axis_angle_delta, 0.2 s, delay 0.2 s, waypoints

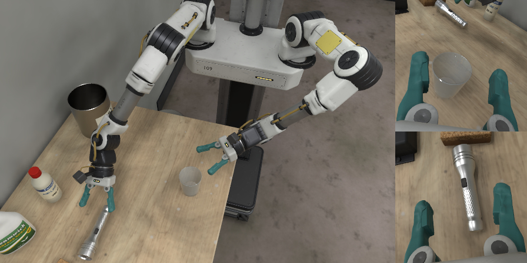R 688 -305 106, 74 6 -67, 7 -100 -1, 72. L 475 -37 143, 60 -76 -27, -78 -62 1, 72. Camera 974 65 919, -60 -16 -78, -27 96 1

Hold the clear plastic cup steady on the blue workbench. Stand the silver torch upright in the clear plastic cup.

right position: 0.7 0.0 -1.1; rotation: -0.41 -0.21 -0.89 0.8
left position: 0.2 -0.5 -2.5; rotation: -0.17 -0.95 -0.25 0.7
